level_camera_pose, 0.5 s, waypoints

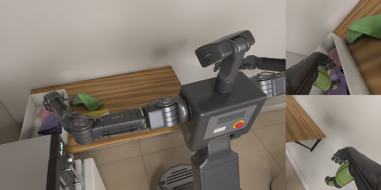R 467 862 1046, -16 97 20, -61 -26 75, 53, tips 15 13 125, 21 80 125, 4 80 125, -12 81 121, -27 83 110. L -517 873 750, -24 97 -11, 40 0 -92, 40, tips 15 -19 125, 21 -74 126, 4 -74 125, -12 -74 122, -28 -76 109. Base. Camera 1863, -2 71 71, 100 3 0
R617716512484597520439474575053t500500500i500500500m500500500r500500500l500500500 L371718438476597489540500408040t500500500i500500500m500500500r500500500l500500500 B500500500

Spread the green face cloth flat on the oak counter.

R617716512484597520439474575052 L363701433494600492582500443040
